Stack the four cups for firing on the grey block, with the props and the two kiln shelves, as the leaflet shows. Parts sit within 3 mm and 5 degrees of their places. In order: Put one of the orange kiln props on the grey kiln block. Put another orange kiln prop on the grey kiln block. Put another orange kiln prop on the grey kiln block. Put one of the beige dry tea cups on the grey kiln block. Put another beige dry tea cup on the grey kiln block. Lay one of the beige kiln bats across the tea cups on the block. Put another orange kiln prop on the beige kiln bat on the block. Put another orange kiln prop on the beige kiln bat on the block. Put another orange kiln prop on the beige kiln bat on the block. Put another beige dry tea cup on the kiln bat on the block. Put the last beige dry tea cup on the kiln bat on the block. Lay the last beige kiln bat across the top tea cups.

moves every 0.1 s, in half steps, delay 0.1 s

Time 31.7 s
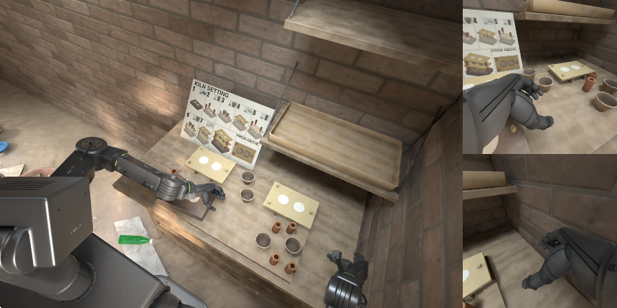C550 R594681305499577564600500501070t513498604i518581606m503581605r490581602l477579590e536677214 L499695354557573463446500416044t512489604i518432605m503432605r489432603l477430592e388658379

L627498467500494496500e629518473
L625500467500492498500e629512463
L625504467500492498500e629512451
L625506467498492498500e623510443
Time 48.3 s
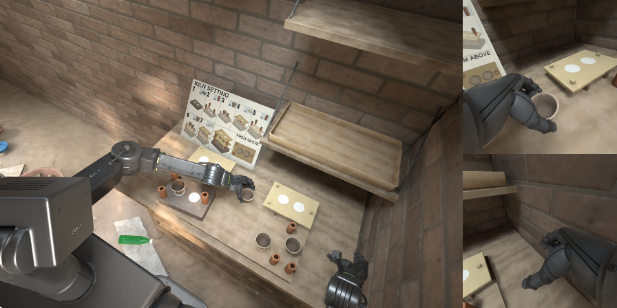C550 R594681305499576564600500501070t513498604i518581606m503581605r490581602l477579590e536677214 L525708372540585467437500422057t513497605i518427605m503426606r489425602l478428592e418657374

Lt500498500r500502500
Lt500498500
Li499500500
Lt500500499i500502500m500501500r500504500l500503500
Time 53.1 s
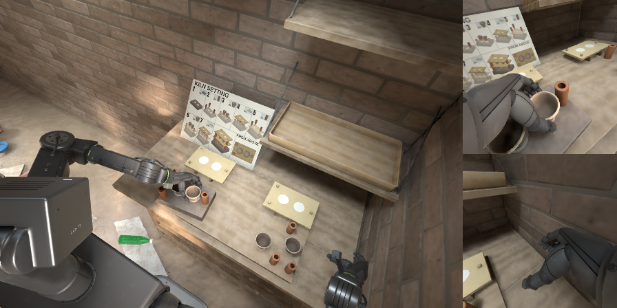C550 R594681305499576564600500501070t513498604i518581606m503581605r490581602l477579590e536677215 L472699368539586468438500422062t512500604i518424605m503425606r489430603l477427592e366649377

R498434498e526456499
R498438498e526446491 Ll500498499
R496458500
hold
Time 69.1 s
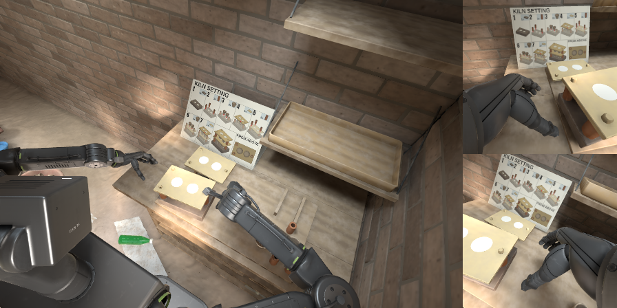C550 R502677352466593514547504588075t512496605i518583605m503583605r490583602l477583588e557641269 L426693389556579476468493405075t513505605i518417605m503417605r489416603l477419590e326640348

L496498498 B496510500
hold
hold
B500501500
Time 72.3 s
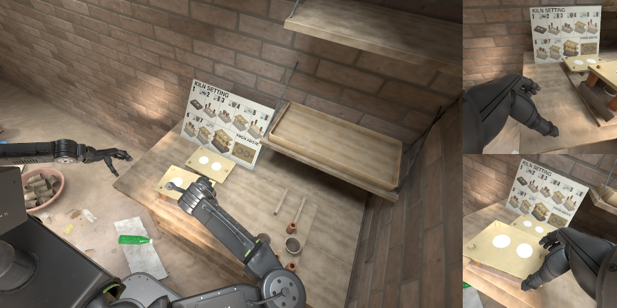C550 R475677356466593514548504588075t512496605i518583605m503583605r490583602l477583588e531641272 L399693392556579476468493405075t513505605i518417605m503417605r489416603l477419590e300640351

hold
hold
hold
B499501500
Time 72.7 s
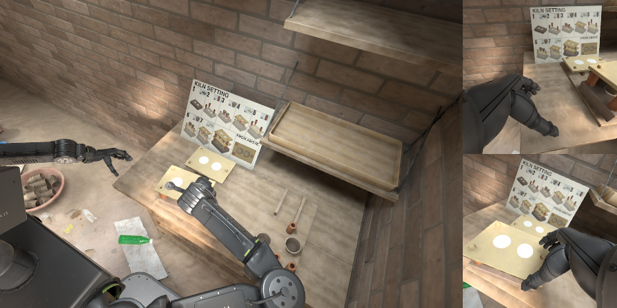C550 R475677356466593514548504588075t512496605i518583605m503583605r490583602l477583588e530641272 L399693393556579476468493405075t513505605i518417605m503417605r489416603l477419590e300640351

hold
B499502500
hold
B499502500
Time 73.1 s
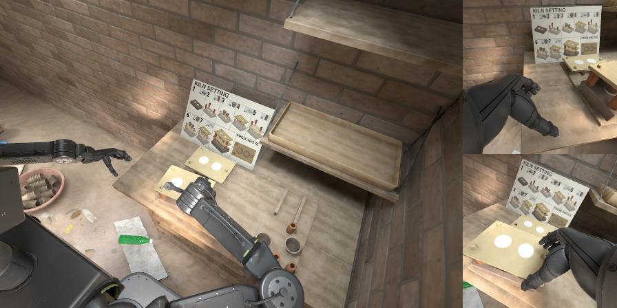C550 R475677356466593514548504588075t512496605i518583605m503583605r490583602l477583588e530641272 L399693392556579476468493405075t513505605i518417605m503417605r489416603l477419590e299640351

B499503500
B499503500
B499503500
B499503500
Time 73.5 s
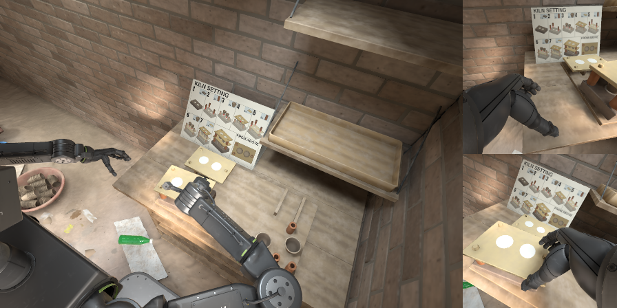C550 R473677356466593514548504588075t512496605i518583605m503583605r490583602l477583588e529641273 L397693393556579476468493405075t513505605i518417605m503417605r489416603l477419590e298640351

B499503500
B499504500
B498504500
B498504500
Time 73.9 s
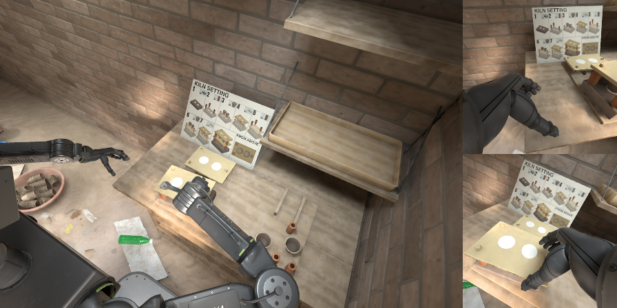C550 R472677356466593514548504588075t512496605i518583605m503583605r490583602l477583588e527641273 L396693393556579476468493405075t513505605i518417605m503417605r489416603l477419590e297640352

B498505500
B498505500
B498505500
B499505500
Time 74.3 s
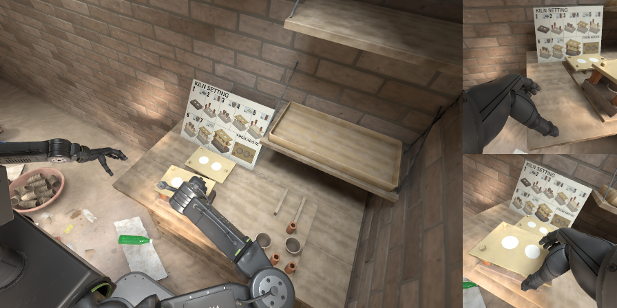C550 R470677356466593514548504588075t512496605i518583605m503583605r490583602l477583588e525641273 L394693393556579476468493405075t513505605i518417605m503417605r489416603l477419590e295640352

B499505500
B498505500
B498505500
B498505500
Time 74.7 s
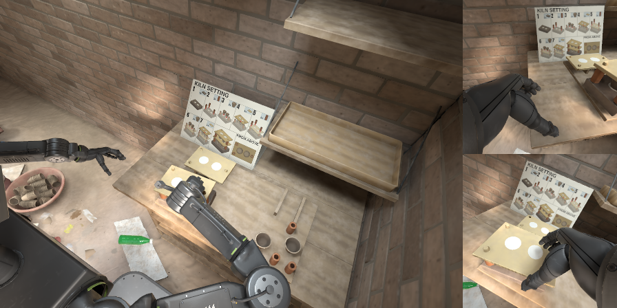C550 R468677357466593514548504588075t512496605i518583605m503583605r490583602l477583588e523641273 L392693393556579476468493405075t513505605i518417605m503417605r489416603l477419590e292640352

B498505500
B498506500
B498506500
B498505500
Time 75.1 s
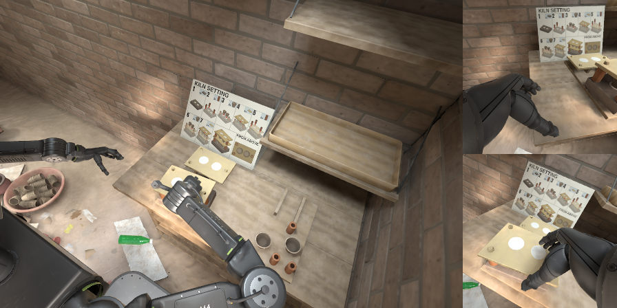C550 R466677357466593514548504588075t512496605i518583605m503583605r490583602l477583588e521641274 L389692394556579476468493405075t513505605i518417605m503417605r489416603l477419590e290640353

B498505500
B498505500
B498505500
B499505500
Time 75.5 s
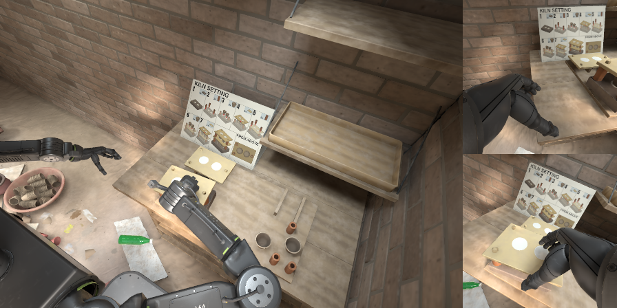C550 R463677357466593514548504588075t512496605i518583605m503583605r490583602l477583588e518641274 L387692394556579476468493405075t513505605i518417605m503417605r489416603l477419590e288640353

B499504500
B498504500
B498504500
B499504500
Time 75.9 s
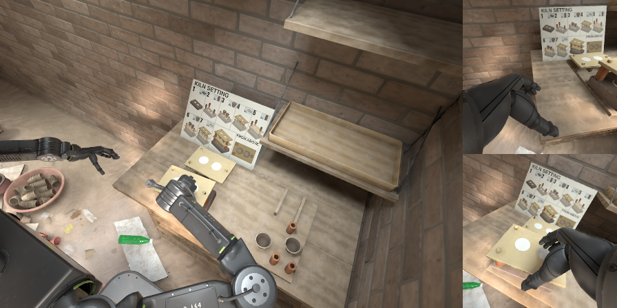C550 R461677357466593514548504588075t512496605i518583605m503583605r490583602l477583588e516641274 L385692394556579476468493405075t513505605i518417605m503417605r489416603l477419590e286640353

B499503500
B499503500
B499503500
B499503499
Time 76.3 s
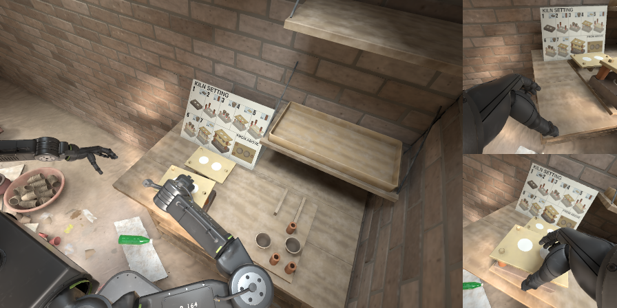C550 R460677358466593514547504588075t512496605i518583605m503583605r490583602l477583588e515641275 L383692394556579476468493405075t513505605i518417605m503417605r489416603l477419590e284640354

hold
B499502500
hold
B500501500
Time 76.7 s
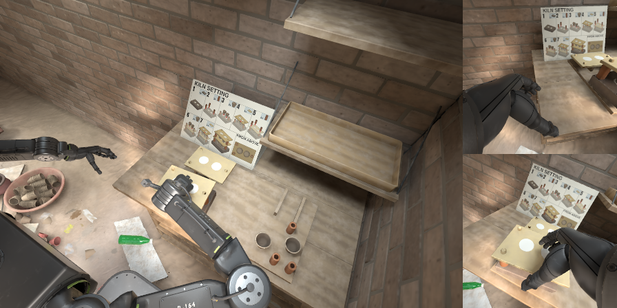C550 R458677358466593514548504588075t512496605i518583605m503583605r490583602l477583588e513641275 L382692394556579476468493405075t513505605i518417605m503417605r489416603l477419590e283640354

hold
B500501500
hold
B498503500
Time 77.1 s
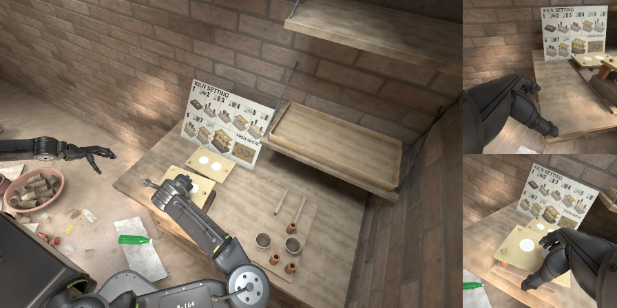C550 R458677358466593514548504588075t512496605i518583605m503583605r490583602l477583588e513641275 L382692395556579476468493405075t513505605i518417605m503417605r489416603l477419590e283640354

B496509500
B495512499
B497508499
hold
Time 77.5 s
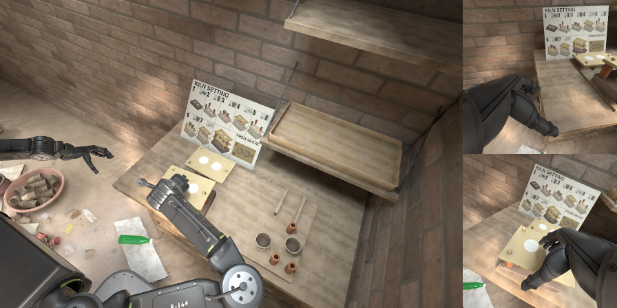C550 R454677358466593514548504588075t512496605i518583605m503583605r490583602l477583588e510641275 L378693395556579476468493405075t513505605i518417605m503417605r489416603l477419590e279640354

hold
hold
hold
hold
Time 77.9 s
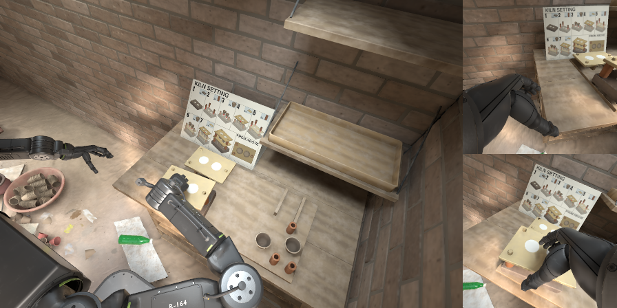C550 R455677358466593514548504588075t512496605i518583605m503583605r490583602l477583588e509641275 L379693395556579476468493405075t513505605i518417605m503417605r489416603l477419590e279640355

hold
hold
hold
R530504491502506502500
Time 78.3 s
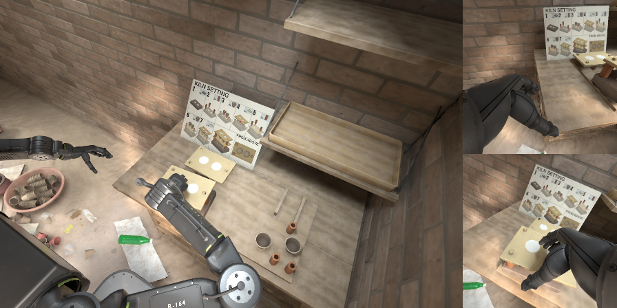C550 R454677358466593514548504588075t512496605i518583605m503583605r490583602l477583588e509641275 L378693395556579476468493405075t513505605i518417605m503417605r489416603l477419590e279640354

R562510482506510504500t500502500i500496500m500497500r500497500l500498501
R595516476508516506500t500507500i500491500m500492500r500492500l500493503
R613520471510520506500t500511500i500488500m500488500r500488500l500490503
R621522469510522506500t500510499i500489500m500488500r500488500l500489502
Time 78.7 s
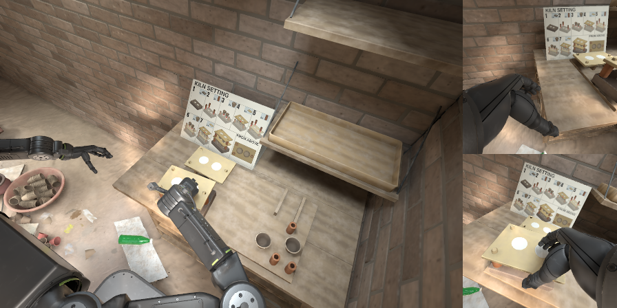C550 R466679356465592520553502585065t513500605i517576605m503578605r490578602l477579590e510642266 L378693395556579476468493405075t513505605i518417605m503417605r489416603l477419590e279640354

R623522469510522508500t500509499i500495500m500495500r500495500
R623522469510522508500t500503500i500497500m500496500r500496500l500497500
R625522469510522506500t500501500m500499500
R625520469510524506500t500502500i500497500m500498500
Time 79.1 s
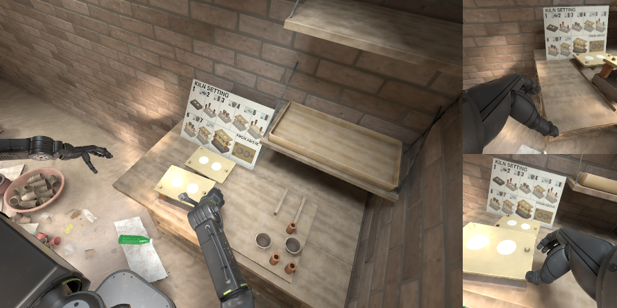C550 R488683351464588530564500577047t513509604i517569605m503569605r490569602l477570592e510643249 L378693395556579476468493405075t513505605i518417605m503417605r489416603l477419590e279640354

R623520469510524506500t500502500i500499500
R621522469510524508500t500503500i500498500
R623522469510522506500t500501500i500501500
R623522469510522506500
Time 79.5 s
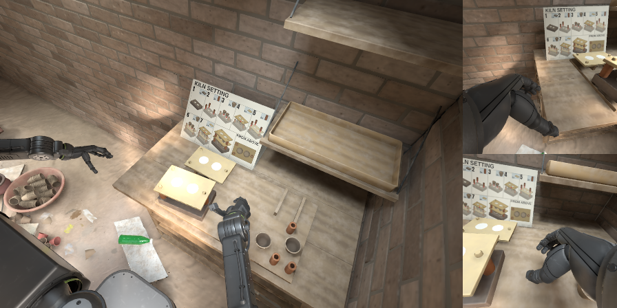C550 R510687346465584540574499567043t513511604i517567605m503568605r490568602l477570592e508642238 L378693395556579476468493405075t513505605i518417605m503417605r489416603l477419590e279640355

R623520469510522506500i500501500
R623520469510524506500
R623520469510524506500
R623522469510524506500
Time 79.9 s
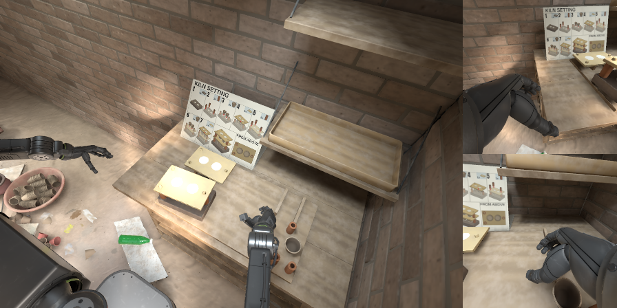C550 R533691341467580550583499556044t513511604i517568605m503568605r490568602l477570592e507642235 L378693395556579476468493405075t513505605i518417605m503417605r489416603l477419590e279640355

R621522471510524506500e506506520
R621522471510524506500e507506526
R619518471510522506500
R601516475510518504500
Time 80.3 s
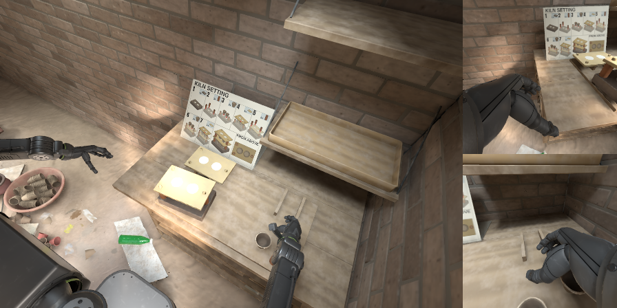C550 R555695337471575559590500544044t513511604i517568605m503568605r490568602l477570592e508644238 L378693395556579476468493405075t513505605i518417605m503417605r489416603l477419590e279640355

R578514480508514504500
R544508489504510502500
R518502496
hold
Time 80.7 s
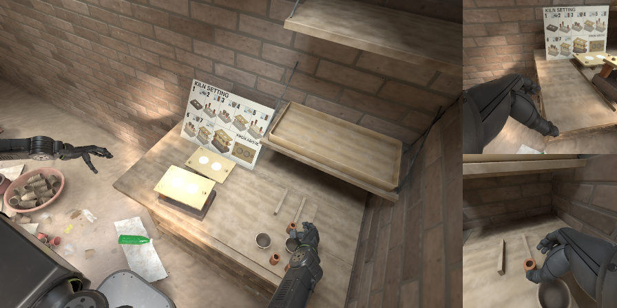C550 R569697333474572565593500537044t513511604i517568605m503568605r490568602l477570592e509647244 L378692395556579476468493405075t513505605i518417605m503417605r489416603l477419590e279640354

R498498500
hold
R496502502
R492516514
R487530526
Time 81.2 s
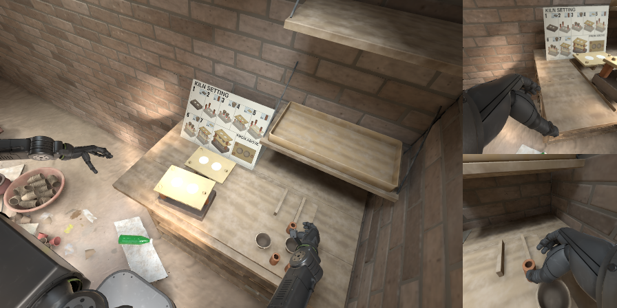C550 R569697334475572565593500536044t513511604i517568605m503568605r490568602l477570592e509647244 L378692395556579476468493405075t513505605i518417605m503417605r489416603l477419590e279640354

R487540528
R490540520t500503500i500497500m500497500r500497500l500497500
R494536508t500508500i500492500m500492500r500492500l500491500
R496526502t500512500i500488500m500488500r500488500l500488500
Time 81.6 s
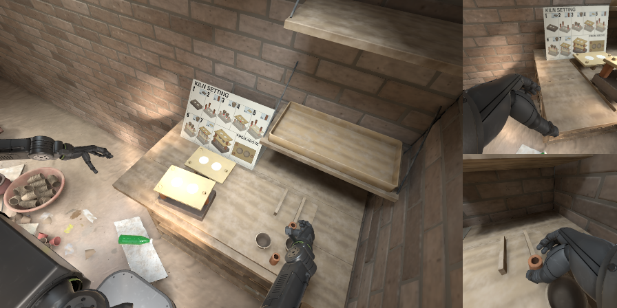C550 R567704338474572565593500537043t513512604i517567605m503567605r490568602l477569592e509650248 L378693395556579476468493405075t513505605i518417605m503417605r489416603l477419590e279640354

R496516500t500502500i500499500m500499500r500494500l500495500
Rt500507498i500497499m500498499r500495500l500496500
Rt500502500i500496500m500496500r500497500l500497500
Rt500503500i500496500m500495500
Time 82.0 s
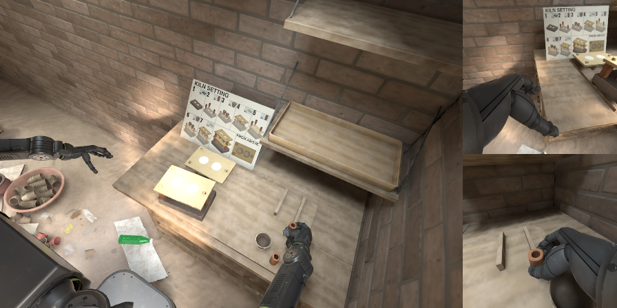C550 R567708338474572565593500537028t513520604i517560605m503561605r490558602l477560592e509652249 L378692395556579476468493405075t513505605i518417605m503417605r489416603l477419590e279640354

Rt500497500i500502500m500496500
R498498500t500504499i500500499m500501499r500498500l500498500
Rt501510498i500496499m500500499
R494494502t501513497i500493499m500499499
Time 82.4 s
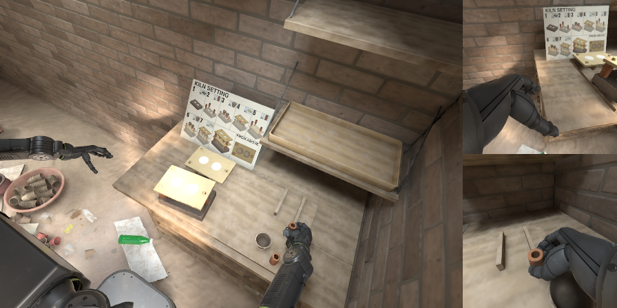C550 R567708338474572565593500536025t513520604i518559605m503557605r490555602l476556592e509652249 L378693395556579476468493405075t513505605i518417605m503417605r489416603l477419590e279640354

R476480509t501510498m500497499
R452464519500496498500t501510498i500492499m500495499r500499500l500499500
R425452532500492498500i500492498m500494499
R407446540498488498500i499492498r500498500l500498500
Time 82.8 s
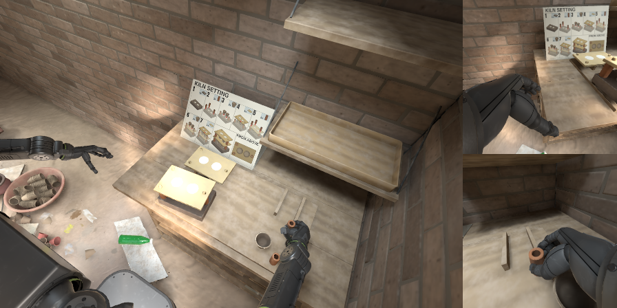C550 R564705340475572564593500537022t513523604i518558605m503558605r490553602l476555592e509650248 L379693395556579476468493405075t513505605i518417605m503417605r489416603l477419590e279640354

R395446545498486500500t501512497i499492498
R391446547498484500500
R391450547500484500500
R391450547500482498500
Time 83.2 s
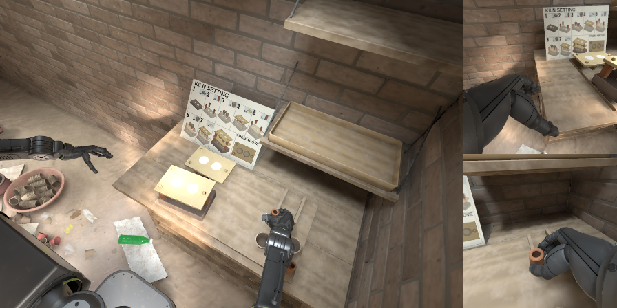C550 R547696347471573561590500544021t513523604i517557605m503556605r490552602l476553592e509644244 L378693395556579476468493405075t513505605i518417605m503417605r489416603l477419590e279640354

R389452549500482498500e502490508
R389452549498484498500e504488518
R389454549498484500500
R391456547498484500500
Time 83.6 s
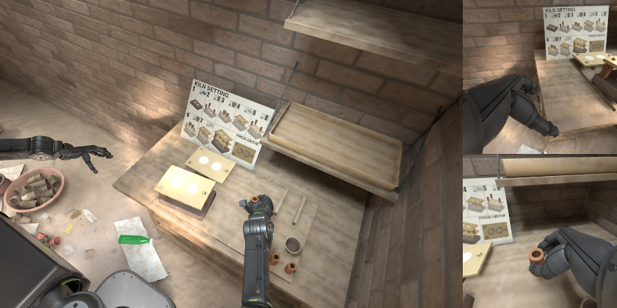C550 R525687357465574557585498553021t513523604i517557605m503556605r490552602l476553592e510642246 L378693395556579476468493405075t513505605i518417605m503417605r489416603l477419590e279640355

R389458547498484500500
R389460547500484498500
R389462549500484498500
R391462549500484498500e504490562
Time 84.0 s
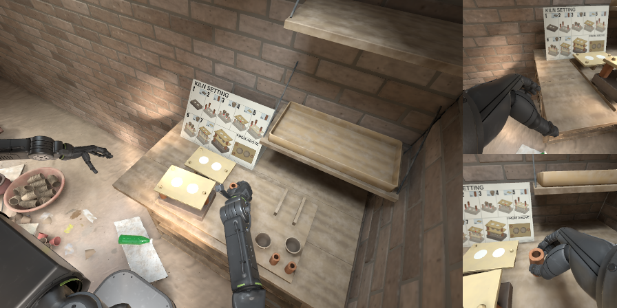C550 R508681364461575554580499560021t513523604i517557605m503556605r490552602l476553592e510642252 L378693395556579476468493405075t513505605i518417605m503417605r489416603l477419590e279640354

R389464549498484500500
R389466547498484500500
R387470547498484498500
R387472547498484498500
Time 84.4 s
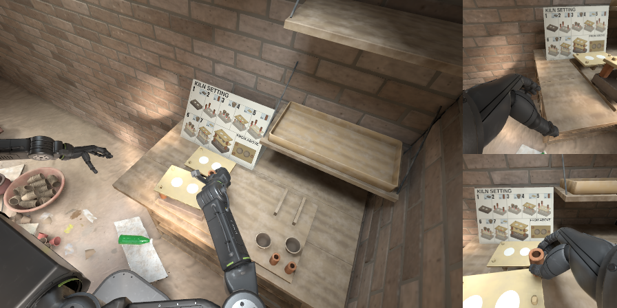C550 R488674373457576549574499567021t513523604i517557605m503556605r490552602l476553592e511640263 L378693395556579476468493405075t513505605i518417605m503417605r489416603l477419590e279640354

R387476549500484498500e486492586
R387482549500484500500e480490591
R387496549500486500500e472496595
R393512545500490500500e468506591
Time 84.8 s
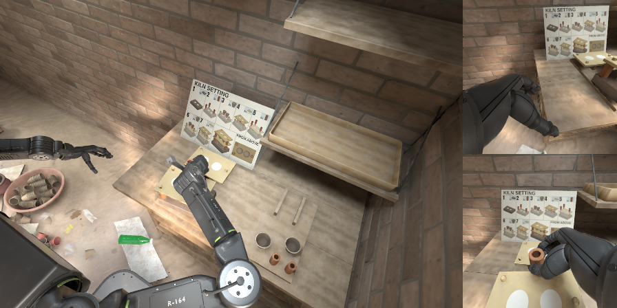C550 R468670382453577544567499574021t513523604i517557605m503556605r490552602l476553592e508639278 L378693395556579476468493405075t513505605i518417605m503417605r489416603l477419590e279640354

R419528534500494500500
R448540519
R474532507
hold
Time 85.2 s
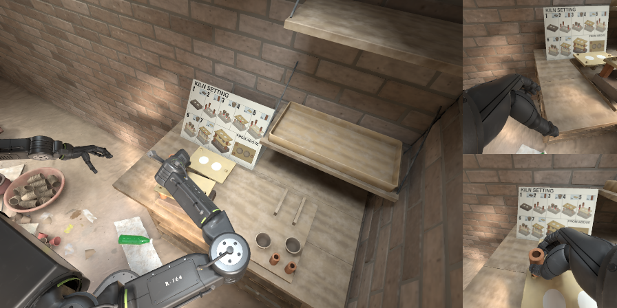C550 R452674389451577541563499577021t513523604i517557605m503556605r490552602l476553592e504641291 L378693395556579476468493405075t513505605i518417605m503417605r489416603l477419590e279640354

hold
hold
R502506498
R502514496t500512497i500492498
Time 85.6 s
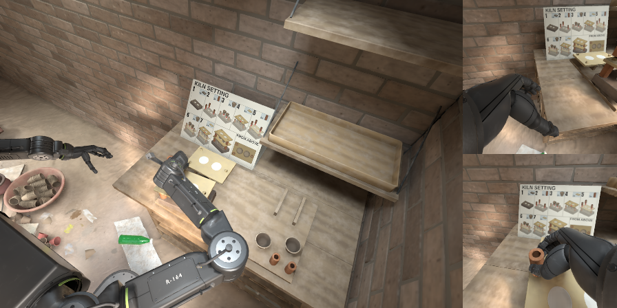C550 R451677389451577541563499577021t513523604i517557605m503556605r490552602l476553592e503643292 L378693395556579476468493405075t513505605i518417605m503417605r489416603l477419590e279640354

R502518496
R500518496
R500512498
hold
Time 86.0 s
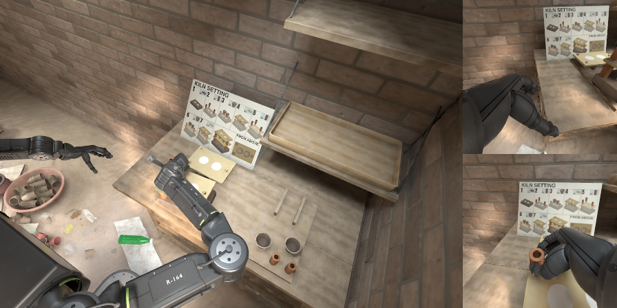C550 R451680389451577541563499577021t512523604i518556605m503556605r490552602l476553592e503645292 L378693395556579476468493405075t513505605i518417605m503417605r489416603l477419590e279640354

hold
hold
Rt500509498i500494499m501497499
R500496498t500503500i500498500m500499500
Rt500499500i500501500m500501500r500501500l500501500
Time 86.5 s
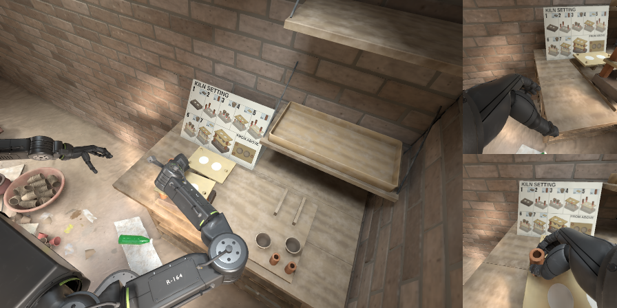C550 R451680389451577541563499577021t512523604i518557605m503557605r490552602l476553592e503645292 L378693395556579476468493405075t513505605i518417605m503417605r489416603l477419590e279640354

Rt500499500i500501500m500501500r500502500l500502500
Rt500499500i500502500m500502500r500503500l500503500
R504498494t500498500i500503500m500503500r500503500l500503500
R521496479500502500500t500494500i500506500m500506500r500507500l500507500
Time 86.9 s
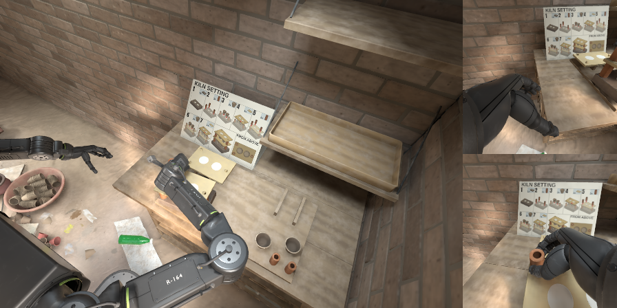C550 R451680389451577541563499577025t512520605i518558606m503558606r490554602l476556592e503645292 L378693395556579476468493405075t513505605i518417605m503417605r489416603l477419590e279640354

R543494461500504500500t500498500i500501500m500501500r500505500l500505500
R569496440500510500500t500494500i500505500m500505500r500509500l500510500e528490425
R586500424500518500500t501494500i500505500m500506500r500510500l500510500e530494405
R596504416500522500500r500508500e527494391
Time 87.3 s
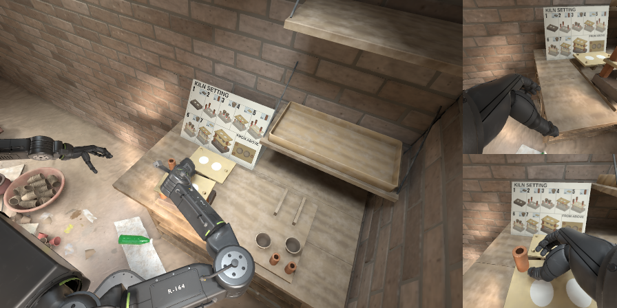C550 R462679380454577544568499573038t512514605i518565606m503565606r490564602l476566592e508644280 L378693395556579476468493405075t513505605i518417605m503417605r489416603l477419590e279640354

R598506412500524500500e521494385
R598510412500524500500
R598510414500524500500
R598512414500524500500
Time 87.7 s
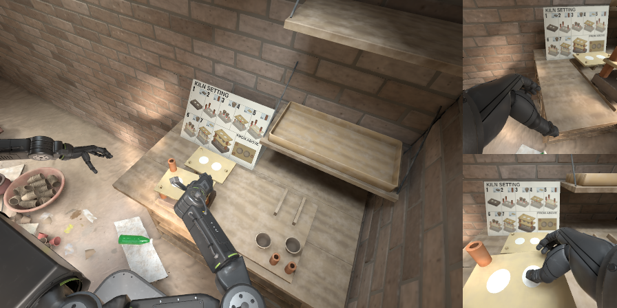C550 R478681367460577550577498564044t513511605i518567606m503568606r490568602l476570592e510643264 L378693395556579476468493405075t513505605i518417605m503417605r489416603l477419590e279640354

R598512414500524500500
R598514414500524500500
R598514414500524500500
R598514416500524500500
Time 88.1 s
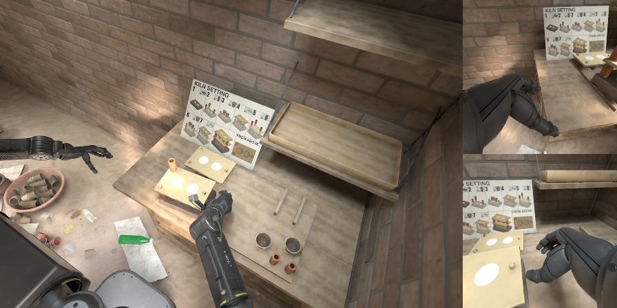C550 R496683352467576556586498552044t513511605i518567606m503568606r490568602l476570592e509642244 L378693395556579476468493405075t513505605i518417605m503417605r489416603l477419590e279640354

R596514416500526500500
R596514416500526500500
R596514414500526500500
R596514414500524500500
